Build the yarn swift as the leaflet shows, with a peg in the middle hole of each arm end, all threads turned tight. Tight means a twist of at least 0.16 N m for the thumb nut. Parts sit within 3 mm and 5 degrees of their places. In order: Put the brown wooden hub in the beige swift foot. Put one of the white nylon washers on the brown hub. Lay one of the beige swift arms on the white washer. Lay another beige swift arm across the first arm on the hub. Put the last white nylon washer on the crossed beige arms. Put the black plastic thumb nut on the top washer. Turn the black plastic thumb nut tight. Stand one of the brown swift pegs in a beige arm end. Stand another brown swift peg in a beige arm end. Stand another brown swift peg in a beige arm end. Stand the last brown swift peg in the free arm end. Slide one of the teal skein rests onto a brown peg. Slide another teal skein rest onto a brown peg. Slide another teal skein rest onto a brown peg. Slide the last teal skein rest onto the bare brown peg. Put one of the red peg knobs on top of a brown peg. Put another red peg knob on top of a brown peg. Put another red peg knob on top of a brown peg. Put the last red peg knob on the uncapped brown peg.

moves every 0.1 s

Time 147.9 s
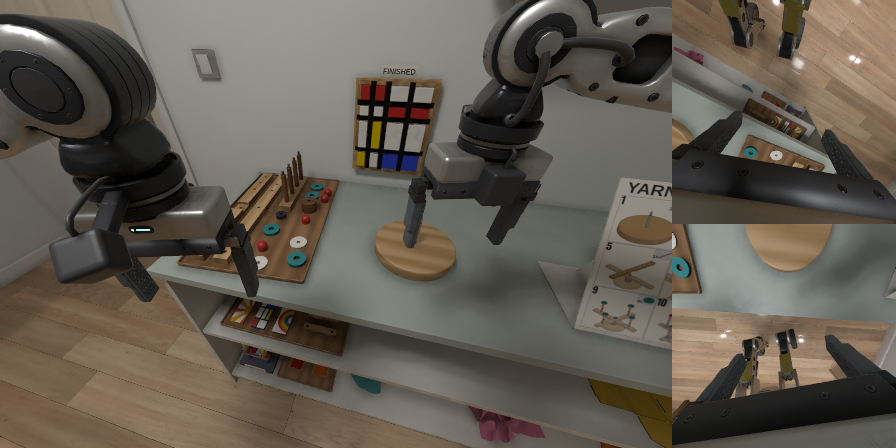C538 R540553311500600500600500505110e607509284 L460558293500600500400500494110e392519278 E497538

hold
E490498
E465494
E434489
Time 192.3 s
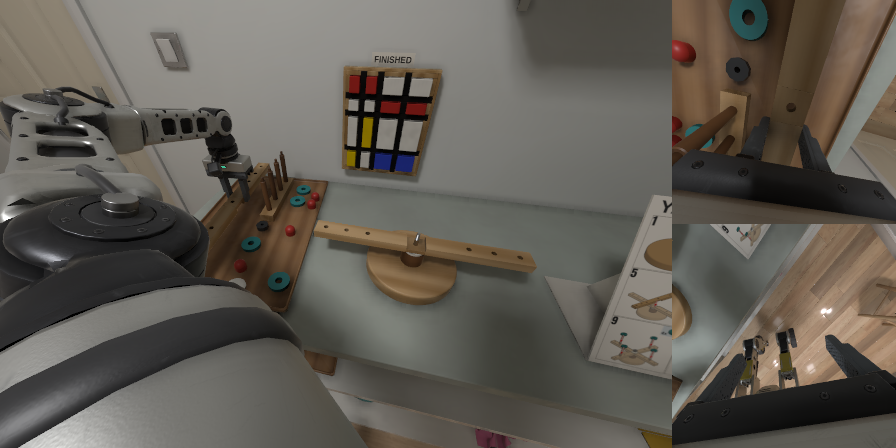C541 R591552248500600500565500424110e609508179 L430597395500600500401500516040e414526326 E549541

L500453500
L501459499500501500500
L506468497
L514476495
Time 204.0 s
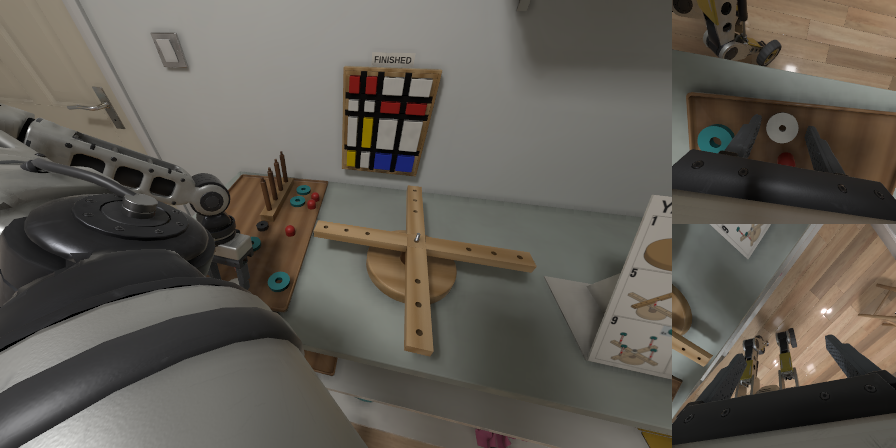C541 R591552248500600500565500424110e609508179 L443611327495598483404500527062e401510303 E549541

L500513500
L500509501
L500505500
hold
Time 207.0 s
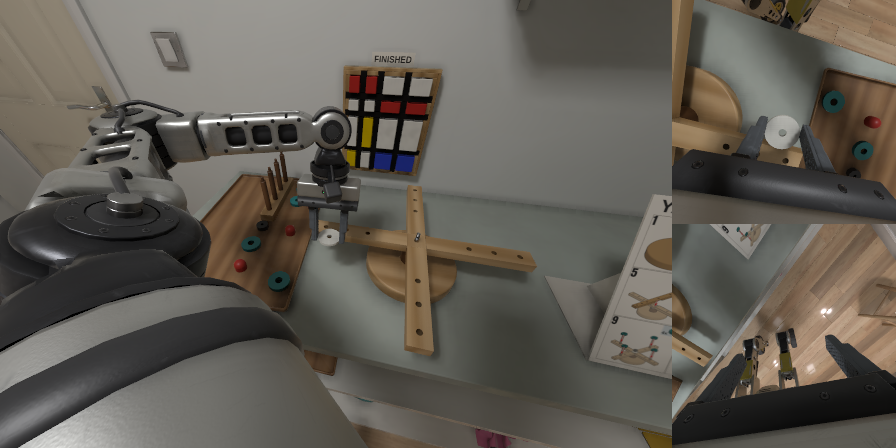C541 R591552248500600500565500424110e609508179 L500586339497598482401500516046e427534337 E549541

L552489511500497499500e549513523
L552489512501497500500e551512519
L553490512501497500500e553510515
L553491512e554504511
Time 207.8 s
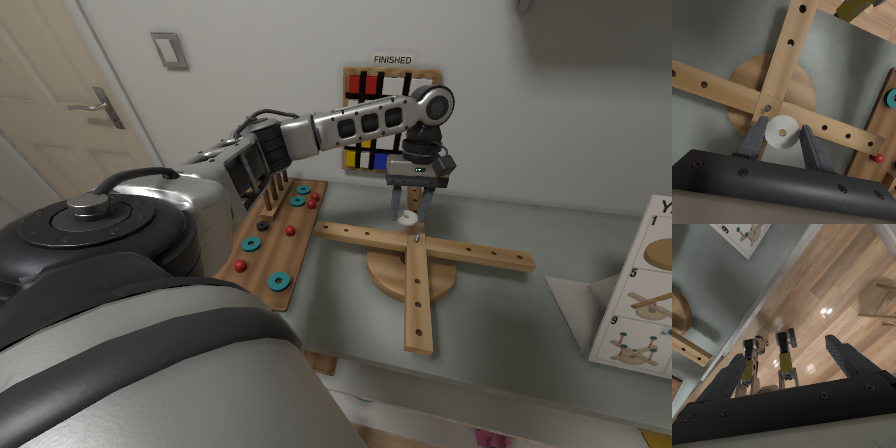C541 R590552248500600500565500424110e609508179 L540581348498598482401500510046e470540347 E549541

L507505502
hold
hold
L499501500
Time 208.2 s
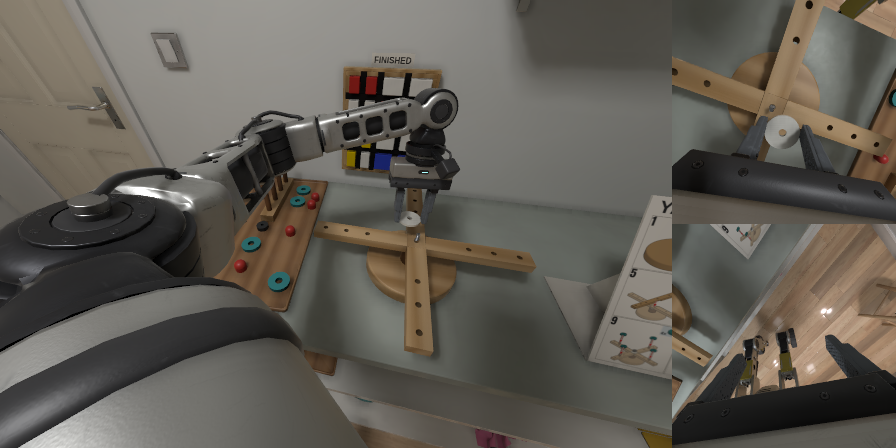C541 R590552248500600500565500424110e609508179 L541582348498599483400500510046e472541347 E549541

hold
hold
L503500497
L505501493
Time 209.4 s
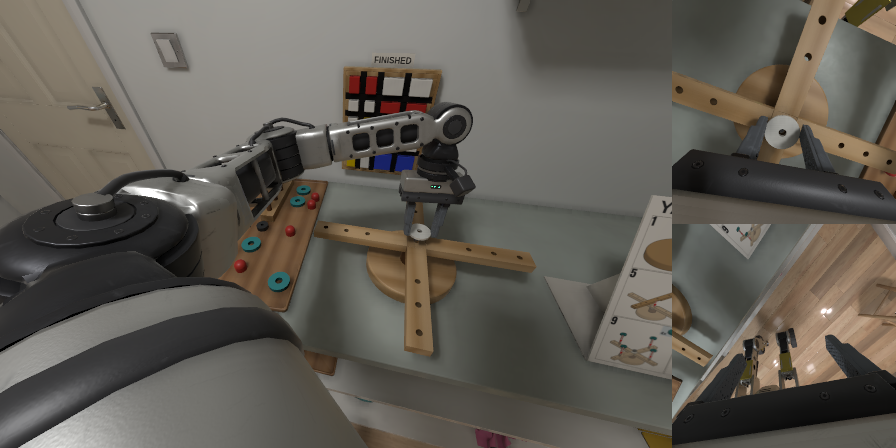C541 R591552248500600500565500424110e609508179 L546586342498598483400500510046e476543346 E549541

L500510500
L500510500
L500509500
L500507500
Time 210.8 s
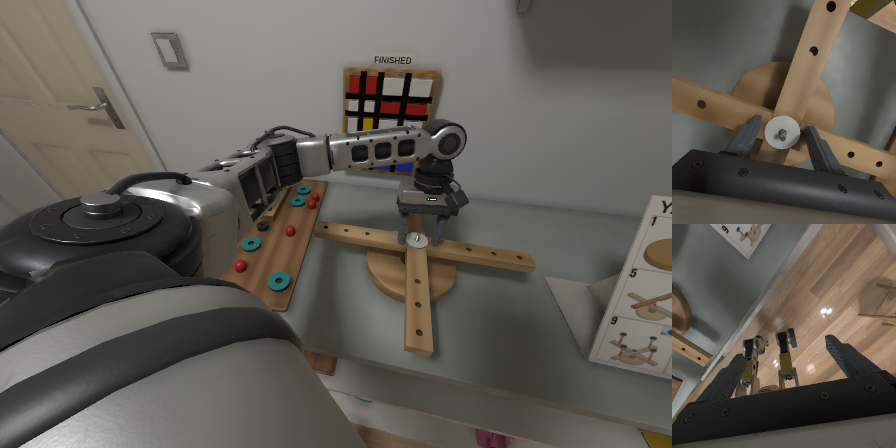C541 R591552248500600500565500424110e609508179 L546593342498599483401500510062e475546346 E549541

L500496500
L500490500
L500484500
L499480500
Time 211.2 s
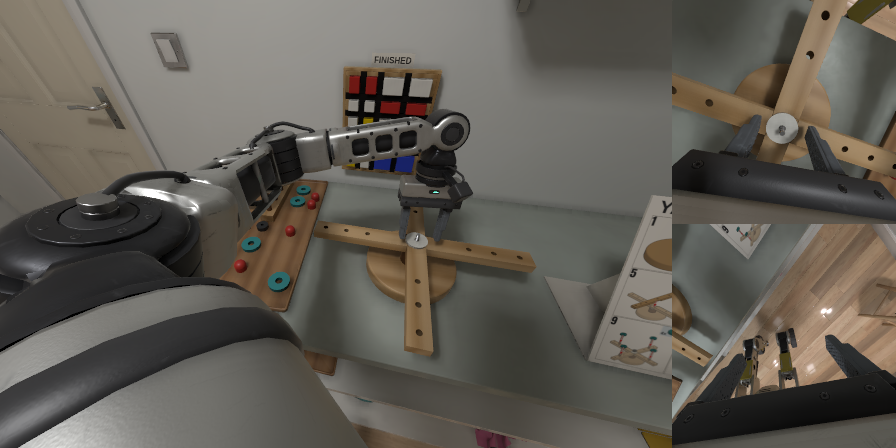C541 R591552248500600500565500424110e609508179 L546587342498599483401500510062e475544346 E549541

L493481503
L483487506
L471493511501501500500
L460497515502502500500
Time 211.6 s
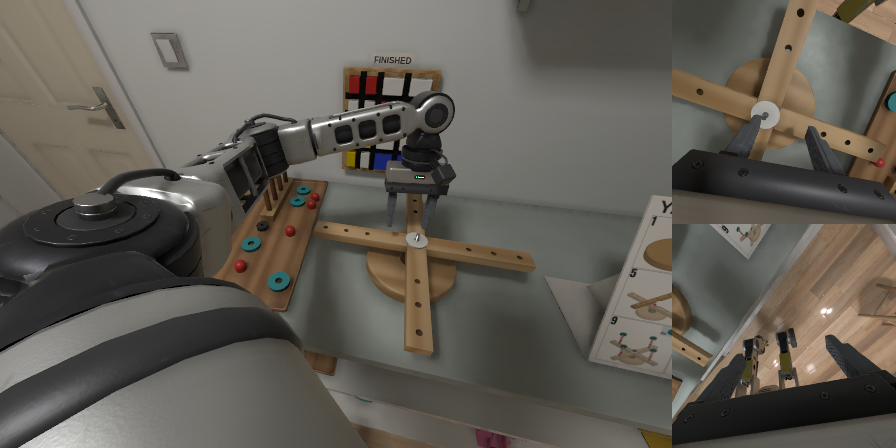C541 R590552248500600500565500424110e609508179 L536582346498599484401500511062e469542347 E549541

L453500517502503500500
L451501517502503500500
L451502518502502500500
L451503518503502500500
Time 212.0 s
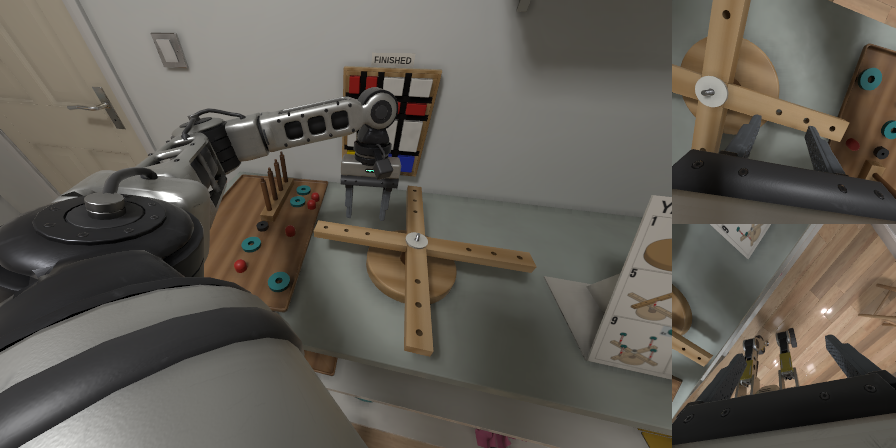C541 R591552248500600500565500424110e609508179 L514583354498599488401500515062e448539345 E549541

L451503518503503500500
L451504518502503500500
L451505518502502500496
L451505518502502500500
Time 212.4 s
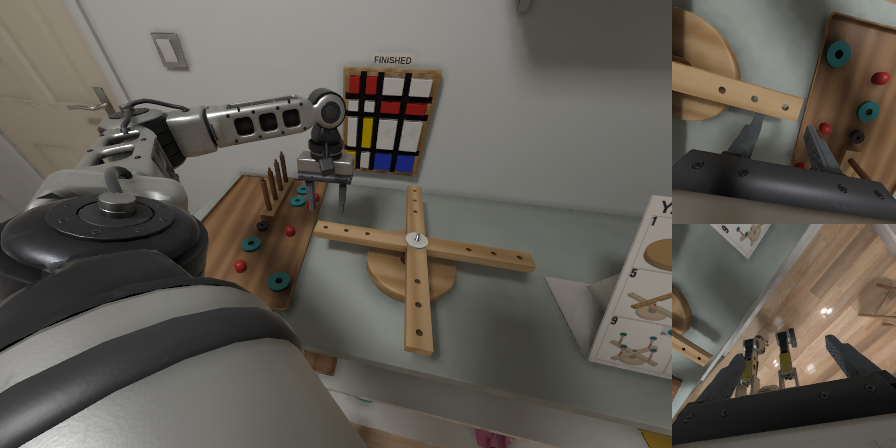C541 R591552248500600500565500424110e609508179 L493585362498600492402500519058e430534338 E549541

L451505518502503499496
L451505518503503499500
L451506518503502500496
L452508518502502500500e478489480
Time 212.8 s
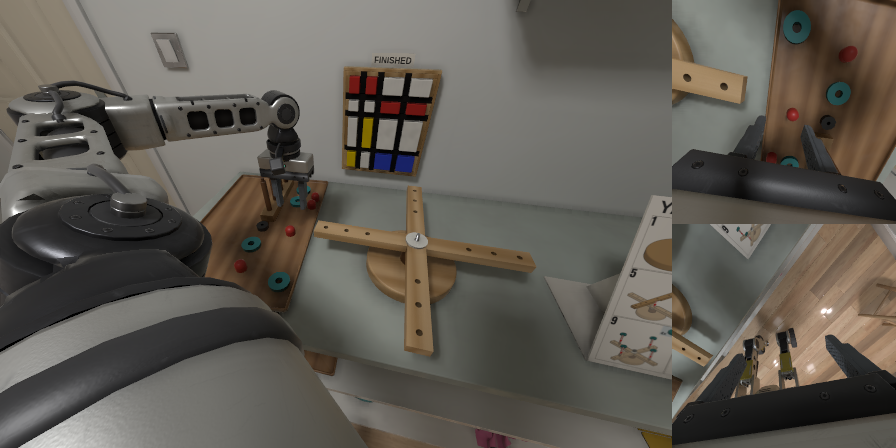C541 R591552248500600500565500424110e609508179 L471587370499600495403500522050e416526329 E549541

L452509518502502500497e482491481
L452511517503503500500e485492483
L458514515
L468517512502502500500
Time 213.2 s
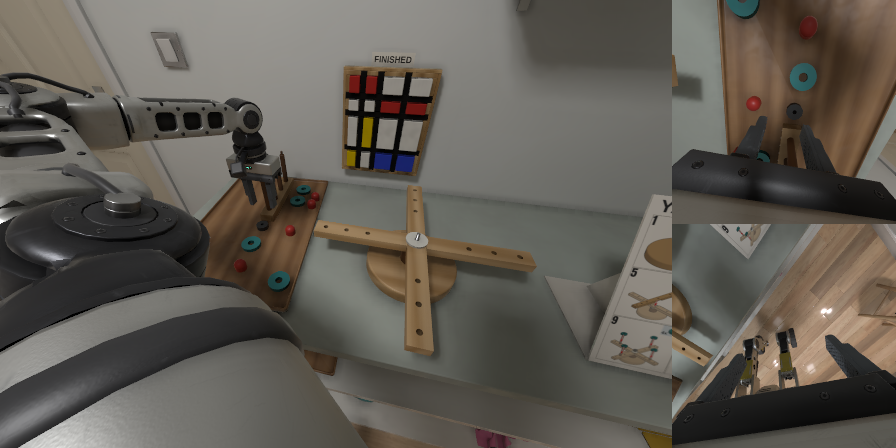C541 R591552248500600500565500424110e609508179 L452592377500600498403500526047e410523322 E549541

L480522507
L492527503
L498526501501500500500
L500521500
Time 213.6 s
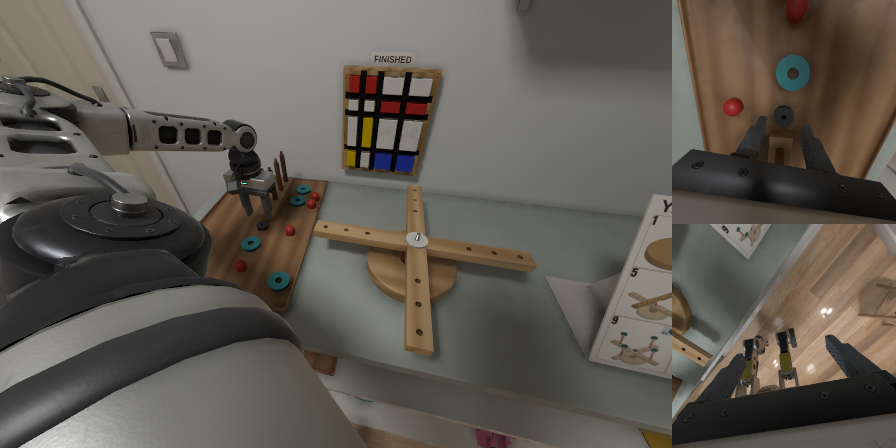C541 R591552248500600500565500424110e609508179 L448602378500600500404500527047e410523322 E549541

L500512500
L500505500
hold
hold
hold
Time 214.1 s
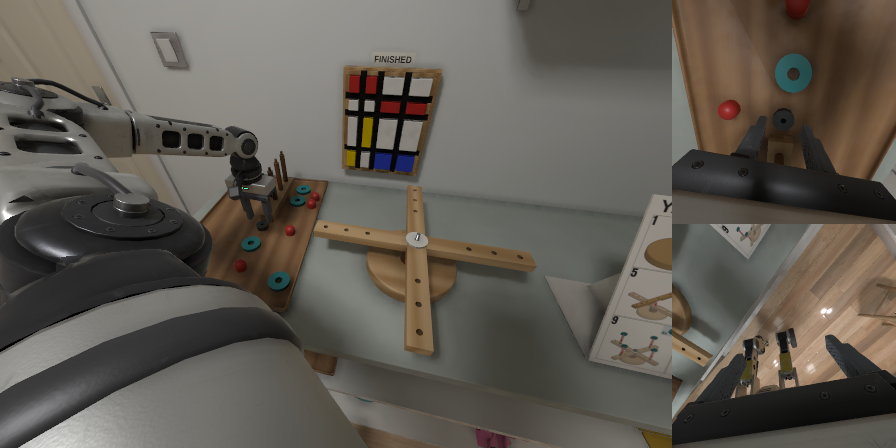C541 R591552248500600500565500424110e609508179 L448606378500600500404500527047e411523323 E549541

L501506500
L501513500
L500516500
L500516500
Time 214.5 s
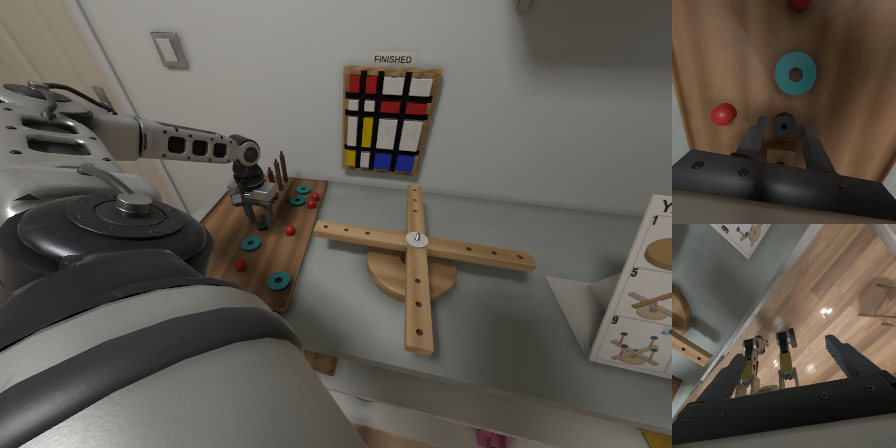C541 R591552248500600500565500424110e609508179 L448611378500600500404500527047e412524324 E549541

L500511500
L500506500
hold
hold
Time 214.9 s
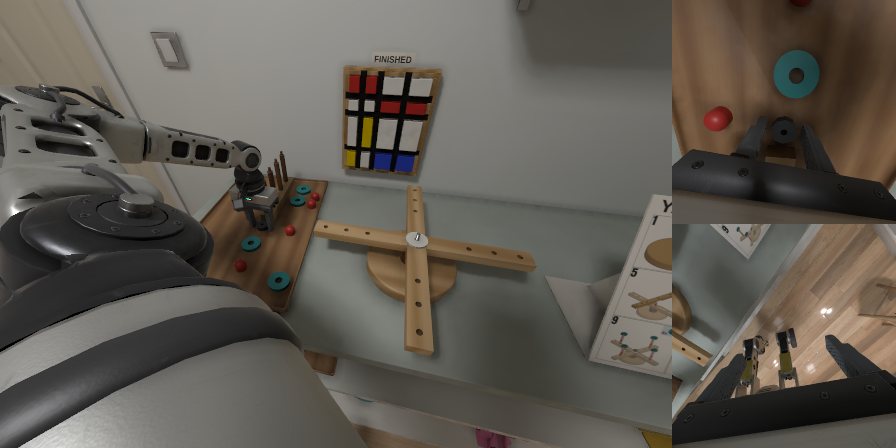C541 R591552248500600500565500424110e609508179 L448614378500600500404500527047e413525325 E549541

L500500500500500500460
L500500500500500500460
L500500500500500500464
hold
L500499500
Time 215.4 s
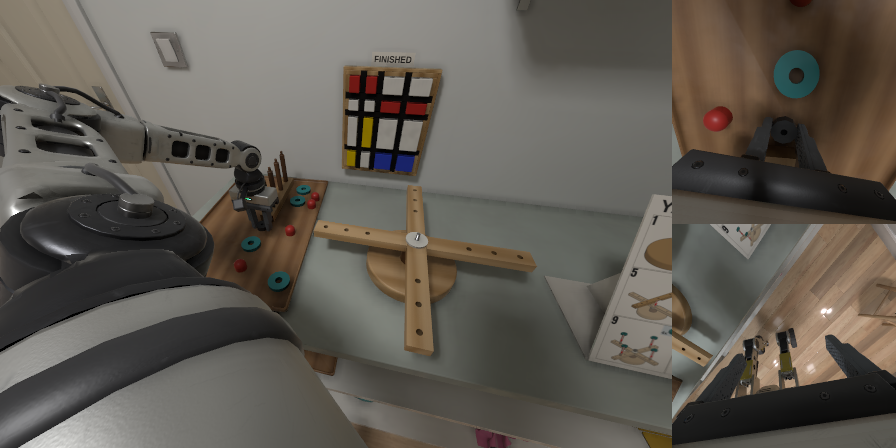C541 R591552248500600500565500424110e609508179 L448614378500600500404500527033e413525325 E549541

L500493500
L500485500
L500474500500498500500
L501466500500496500500
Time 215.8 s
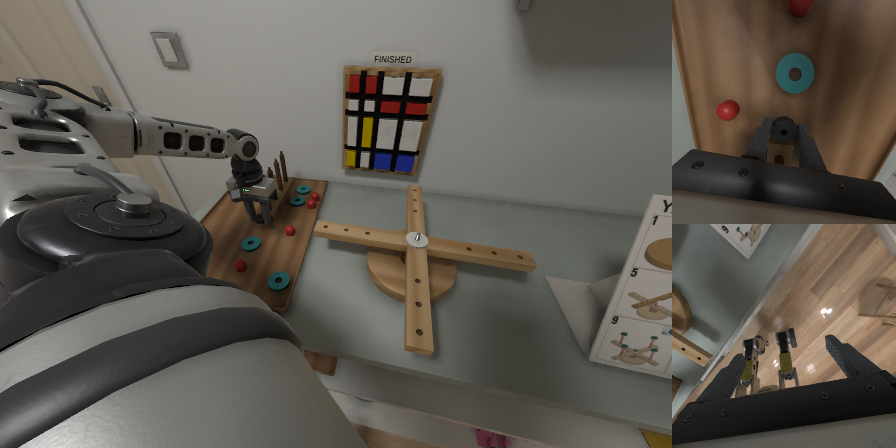C541 R591552248500600500565500424110e609508179 L448605378500600500403500525033e411523323 E549541

L503465499499494500500
L507469498499492500500
L515472495500489500500
L522473492500487500500
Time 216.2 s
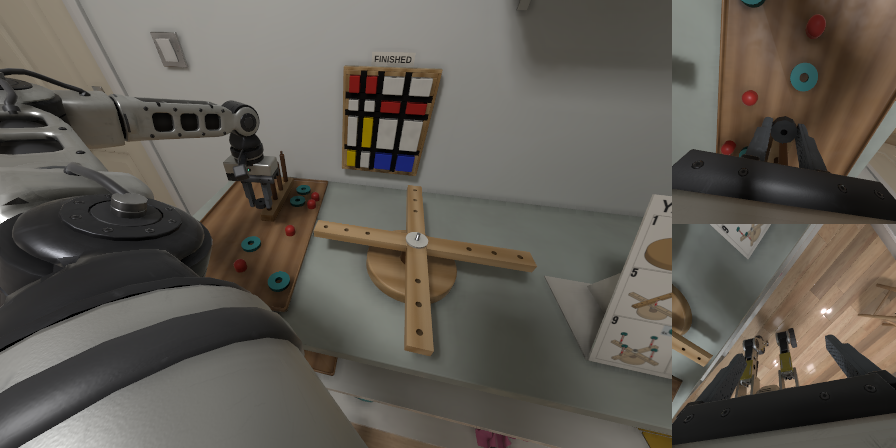C541 R591552248500600500565500424110e609508179 L453591377500600500401500511033e409521321 E549541

L528477490500486500500
L534481488500486500500
L540485487500485499500
L544487485500483499500
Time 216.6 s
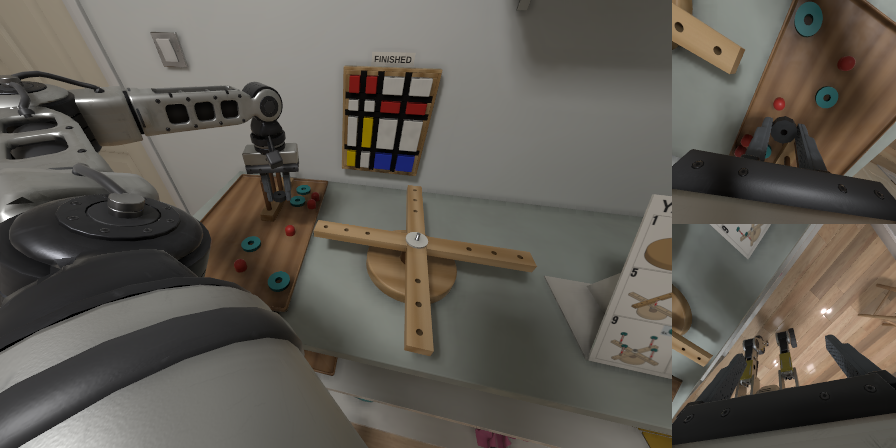C541 R591552248500600500565500424110e609508179 L469583371500600500401500488033e412523324 E549541

L547490484500482500500
L549492483499481500500
L550495483499481500500
L550497483500481500500
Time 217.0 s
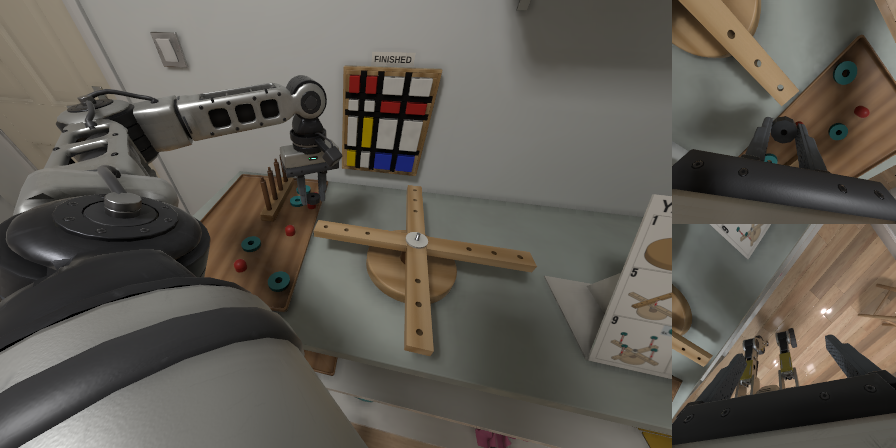C541 R591552248500600500565500424110e609508179 L490580363500600500408500461033e423530334 E549541

L550498483500481500500e536513523
L550499483500481499500
L550500483501481499500
L550502482500481500500
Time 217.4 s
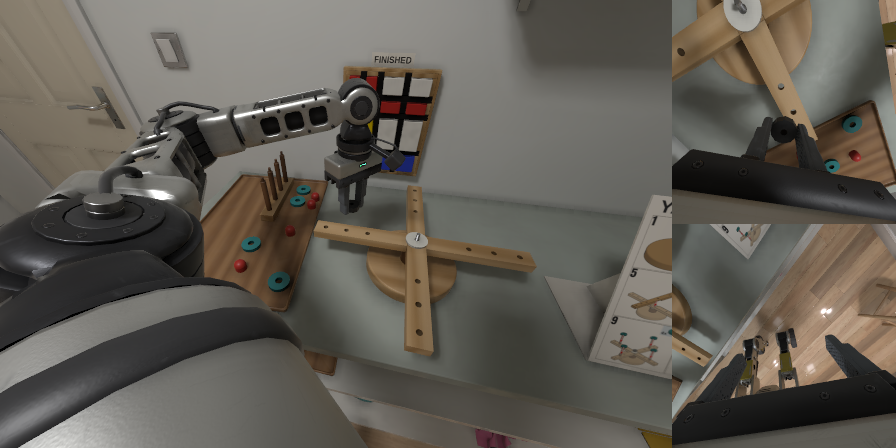C541 R591552248500600500565500424110e609508179 L512580356500600500423500436033e440536343 E549541

L550502483500481500500
L549502483500482500500
L547503484500486499500
L543503485500491499500
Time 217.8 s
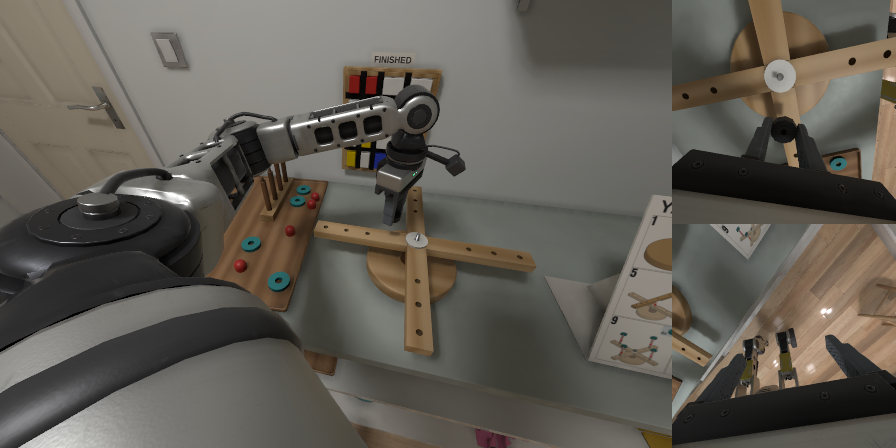C541 R591552248500600500565500424110e609508179 L534581348500600500440500420033e461541347 E549541

L532503489
L519502494
L508501497
L502500499
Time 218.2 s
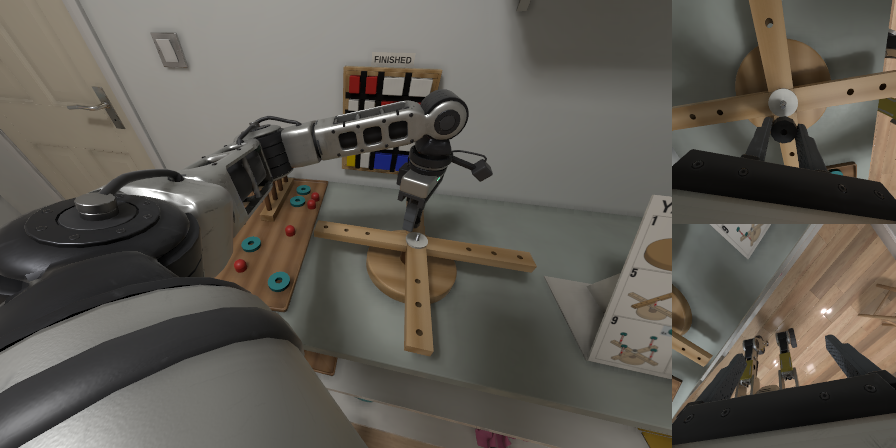C541 R590552248500600500565500424110e609508179 L541582346500600500442500419033e471543347 E549541

hold
hold
L502500499
L505501498
L508502498
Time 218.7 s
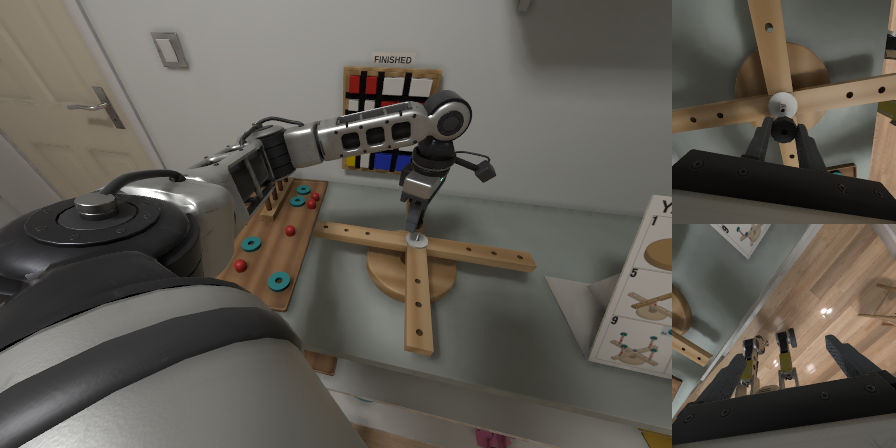C541 R591552248500600500565500424110e609508179 L543582345500600500441500419033e472543347 E549541

L509503498
L508503498
L506504498
L503504499
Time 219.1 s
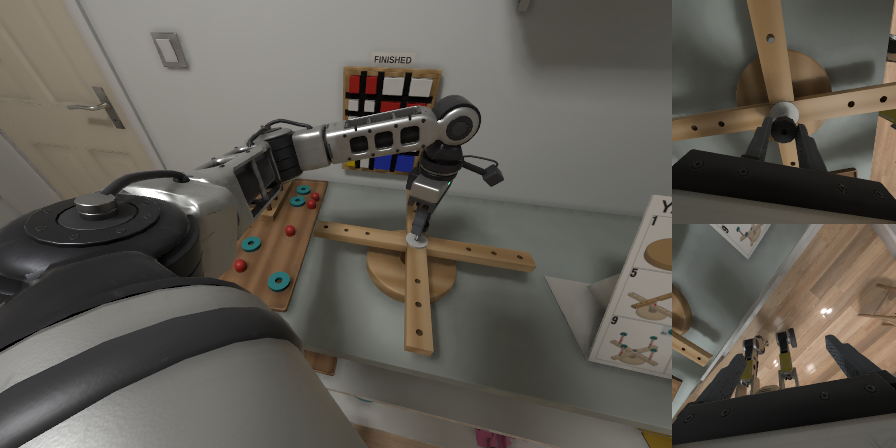C541 R591552248500600500565500424110e609508179 L546583344500600500441500419033e475543346 E549541

L502504499
L501506499
L500509500
L500508500
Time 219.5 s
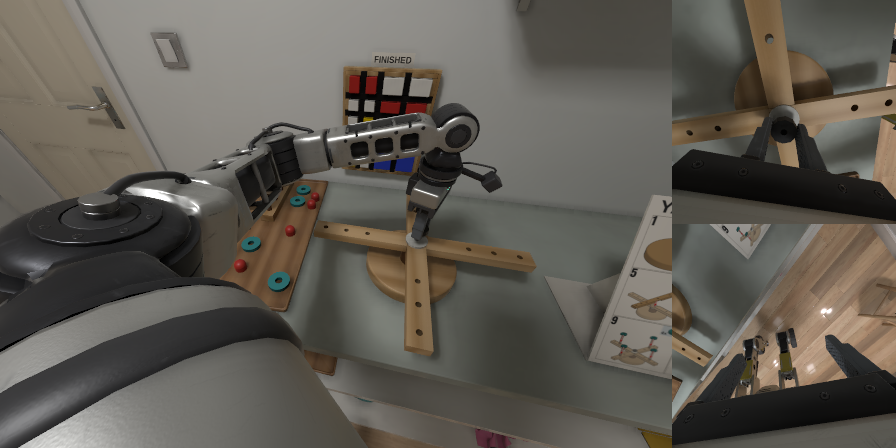C541 R591552248500600500565500424110e609508179 L546586344500600500441500419033e475545346 E549541

L500507500
L500506500
L500506500
hold
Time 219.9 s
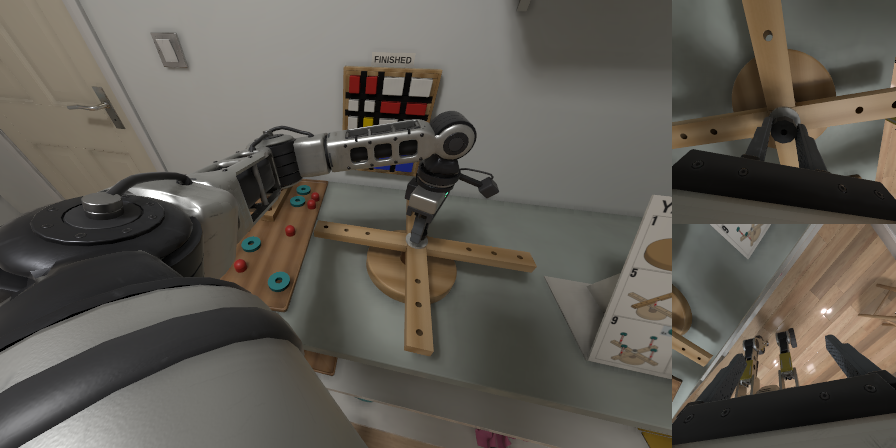C541 R590552248500600500565500424110e609508179 L546589344500600500441500419033e475546346 E549541

L500501500
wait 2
L500501500500515500500e499496501
L500501500500533500500
L500501500500545500500
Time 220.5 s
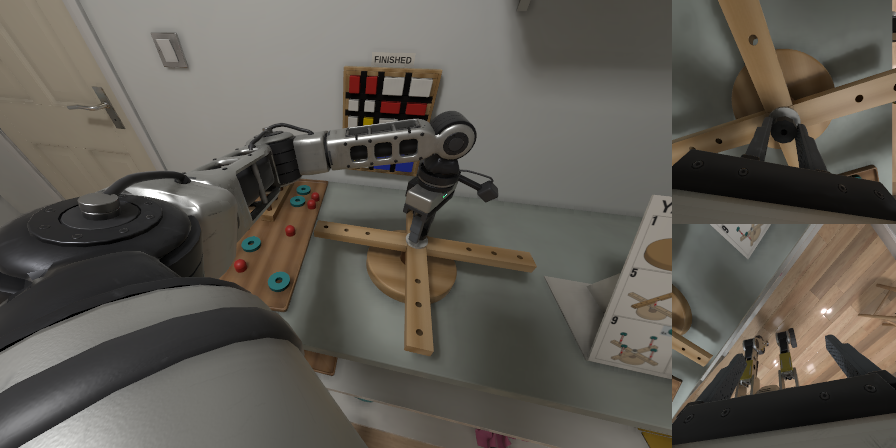C541 R591552248500600500565500424110e609508179 L546589344500600500424500435033e475545346 E549541

L500501500500551500500
L500501500500554500500
L500501500500555500500e499495501
L500501500500555500500
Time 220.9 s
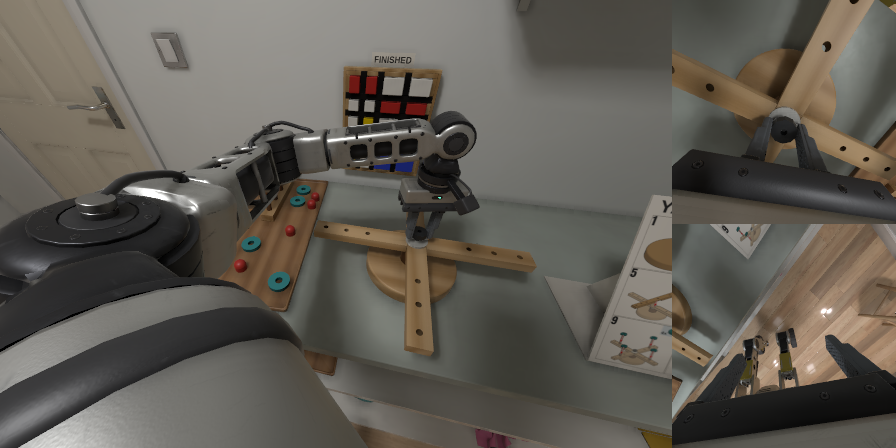C541 R591552248500600500565500424110e609508179 L546589344500600500400500509033e475543346 E549541

L500501500500554500500
L500501500500554500500
L501501500500554500500
L501501500500555500500e499495501
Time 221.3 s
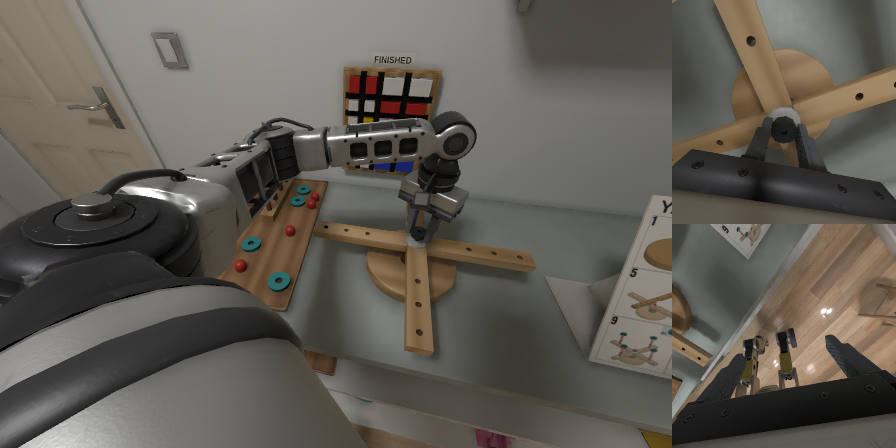C541 R591552248500600500565500424110e609508179 L546589344500600500439500579033e475543347 E549541

L501501500500555500500
L501501500500554500500
L501501500500554500500
L501501500500555500500
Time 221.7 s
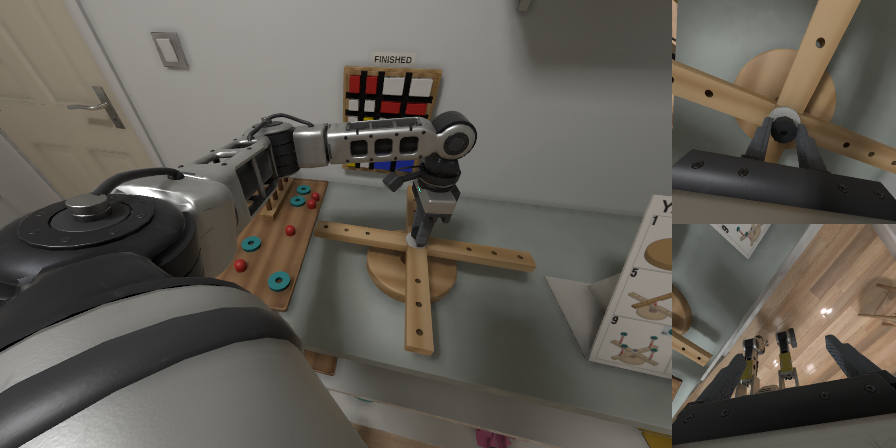C541 R591552248500600500565500424110e609508179 L546589344500600500517500599033e475541347 E549541

L501501500500555500500
L501501500500554500500e498494501
L501500500500554500500
L501500500500555500500
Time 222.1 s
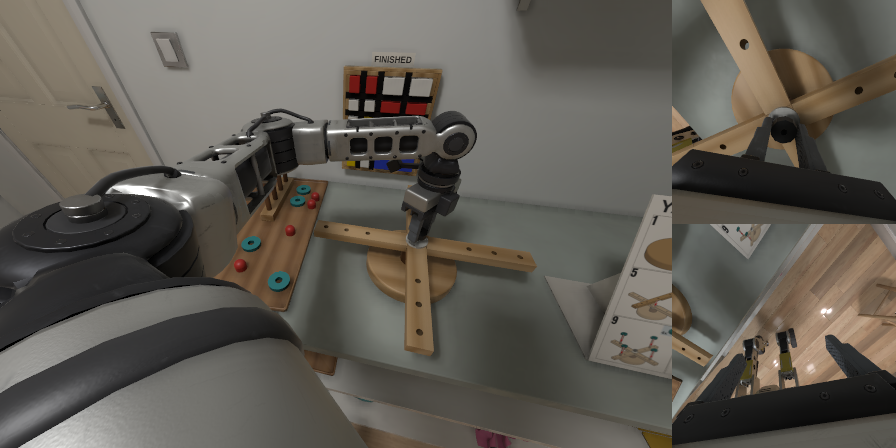C541 R591552248500600500565500424110e609508179 L546589344500600500584500554033e474539347 E549541

L501500499500555500500
L500500499500555500500
L500500499500555500500
L500500500500554500500
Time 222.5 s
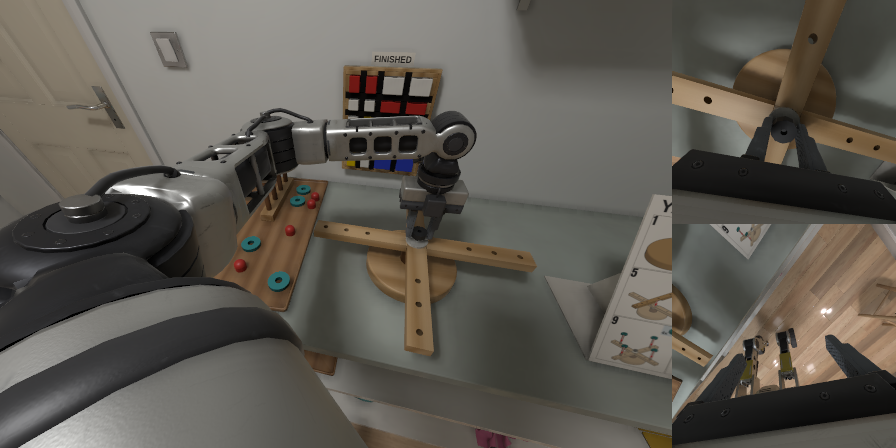C541 R591552248500600500565500424110e609508179 L546589344500600500597500474033e474539347 E549541

L500500500500554500500e501497500
L500500500500554500500
L500500500500553500500
L500500500500548500500
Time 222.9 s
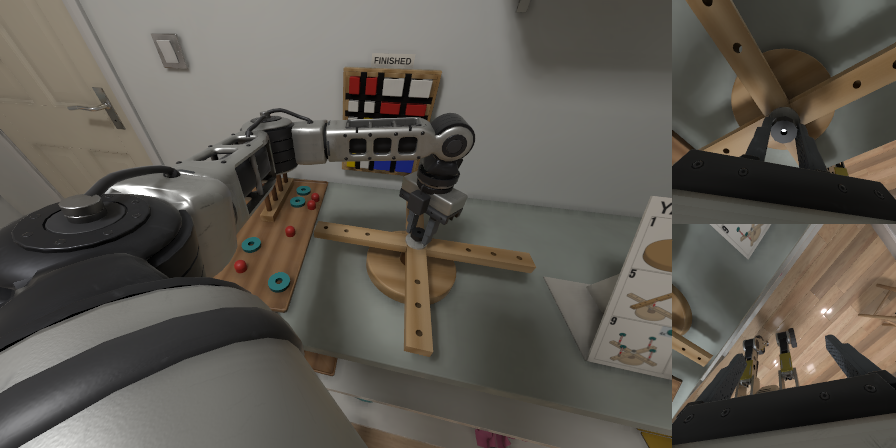C541 R589554247500600500564500424110e608510178 L545591343500600500547500412033e473541346 E549541

L500500500500539500500
L500500500500523500500
hold
hold
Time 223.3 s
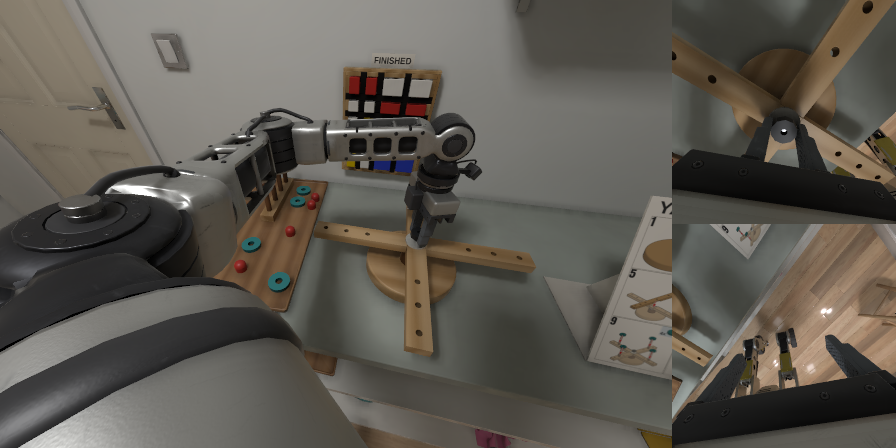C541 R591552248500600500565500424110e609508179 L546590344500600500512500401033e474539347 E549541

hold
L500500500500500500511
hold
hold
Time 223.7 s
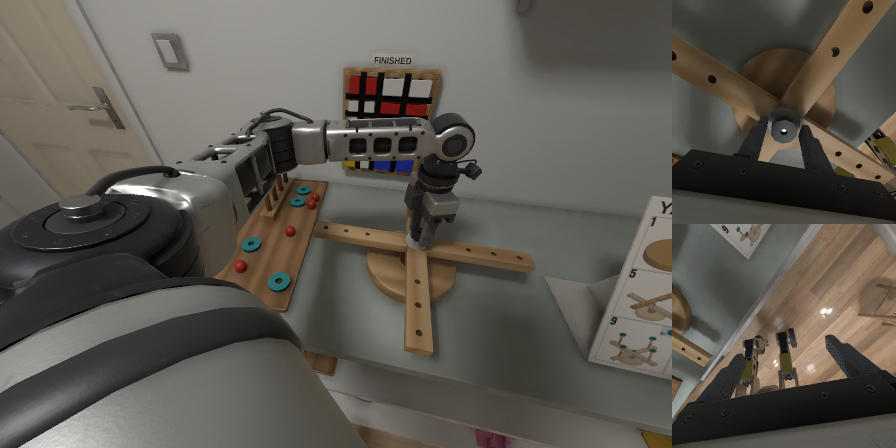C541 R591552248500600500565500424110e609508179 L546590344500600500512500401044e474539347 E549541

hold
L500500500500491500500e499495501
L500500500500476500500
L500500500500463500500
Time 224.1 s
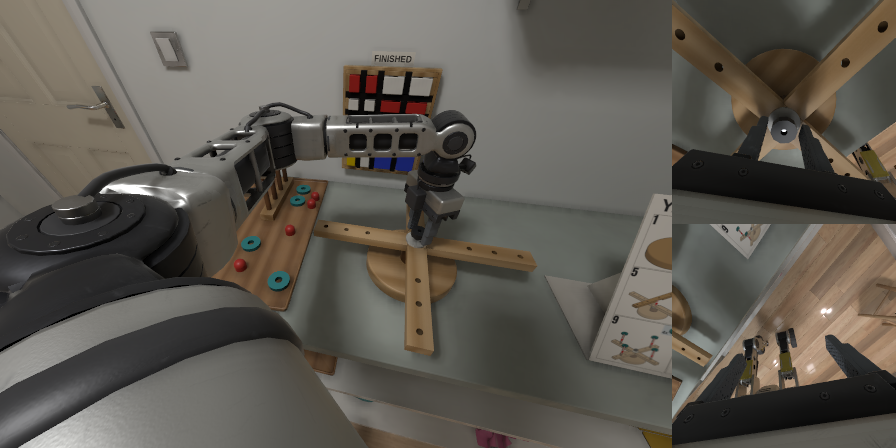C541 R591551248500600500565500424110e609508179 L546588344500600500536500407044e474537347 E549541

L500500500500453500500
L500500500500448501500
L500500500500447500500
L500500500500446500500
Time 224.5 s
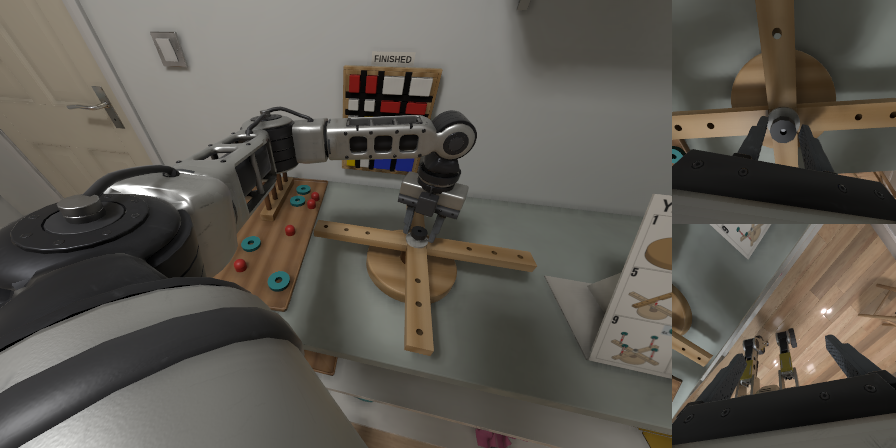C541 R591551248500600500565500424110e609508179 L546589344500600500591500459044e474539347 E549541

L500500500500446500500
L500500500500447500500e500499500
L500500500500447500500
L500500500500446500500
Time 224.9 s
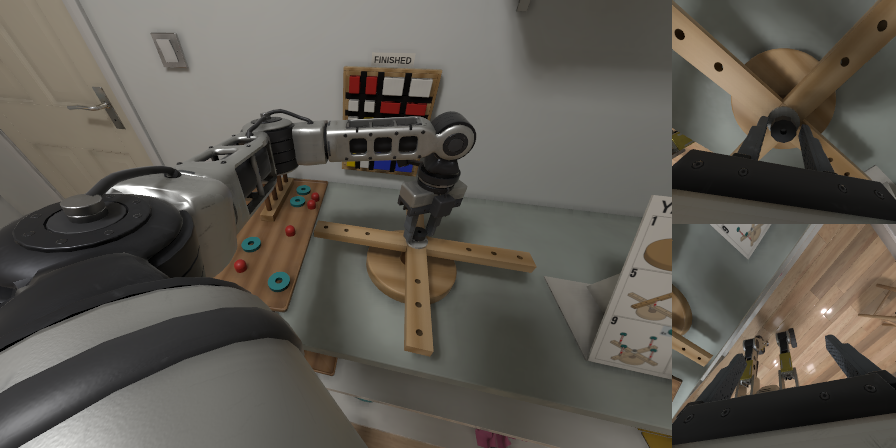C541 R590552248500600500565500424110e609508179 L546589344500600500592500538044e474539347 E549541

L500501500500446500500
L500500500500446500500
L500500500499447500500e500500500
L500500500499447500500
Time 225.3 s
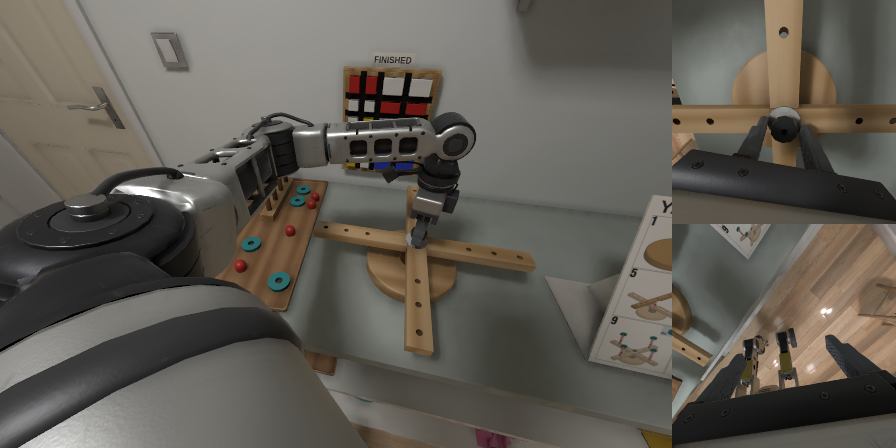C541 R591552248500600500565500424110e609508179 L546589344500600500536500593044e474541347 E549541

L500500500500446500500
L500500500500446500500
L500499500500446500500
L500500500500447500500e500501500
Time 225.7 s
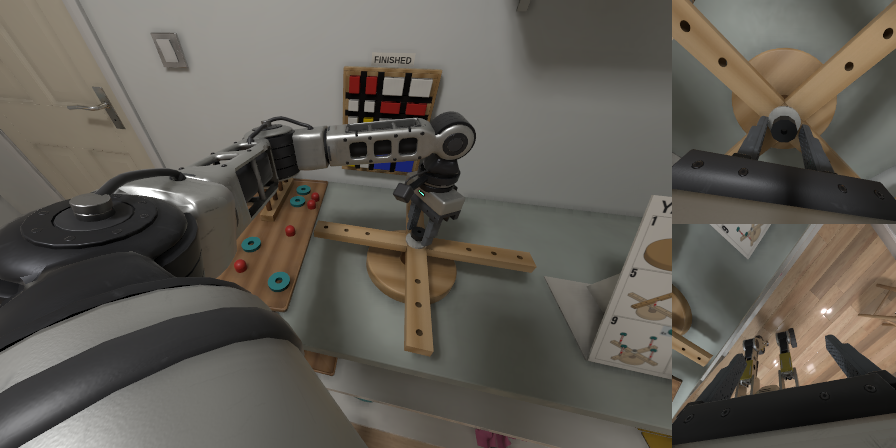C541 R591552248500600500565500424110e609508179 L546589344500600500456500590044e474542347 E549541

L500501500500447500500
L500500500500446500500
L500500500500446500500
L500500500500447500500e499500500
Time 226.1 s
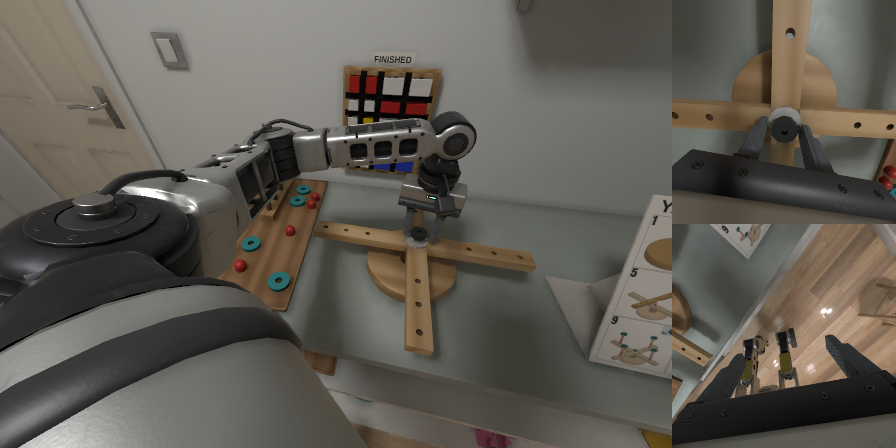C541 R591552248500600500565500424110e609508179 L546589344500600500405500530044e474543346 E549541

L500500500499447500500
L500500500500446500500
L500500500500446500500
L500500500500450500500
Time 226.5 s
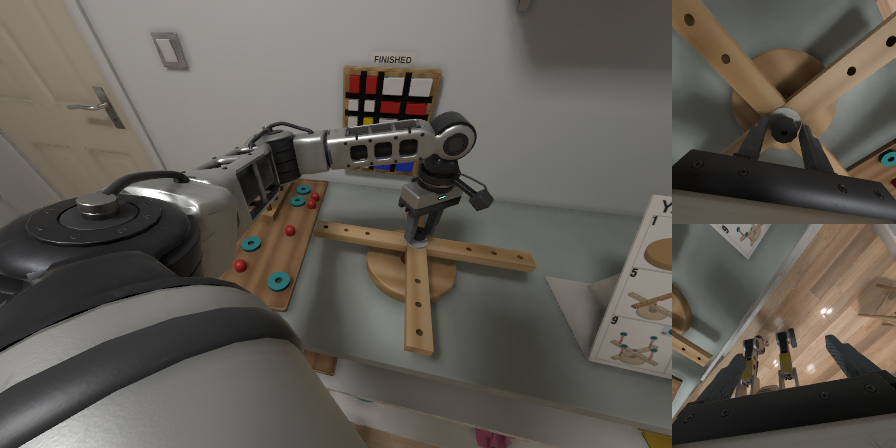C541 R591552248500600500565500424110e609508179 L546589344500600500413500451044e475544346 E549541

L500500500500457500500
L500500500500470500500
L500500499500486500500
hold
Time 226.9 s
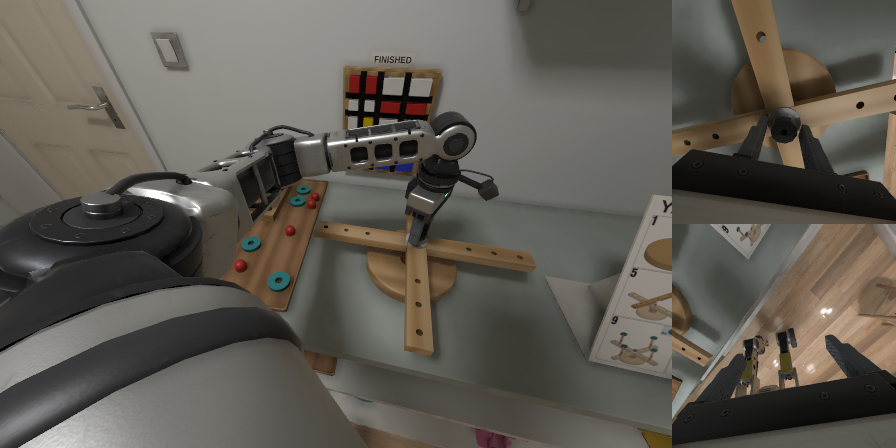C541 R591552248500600500565500424110e609508179 L546589344500600500436500423044e475546346 E549541

L500500500
L500500500500500500460
L500500500500500500460
L500500500500500500468
hold
